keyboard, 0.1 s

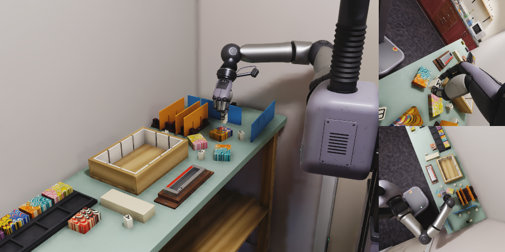R 105 608 1332, 0 100 1, -40 1 -91, 9, tips 13 23 104, 14 53 105, 5 37 53, -9 35 47. Base. Camera 734, -1 44 90, 100 1 0

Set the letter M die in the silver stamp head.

> a8 s14 q6 x9
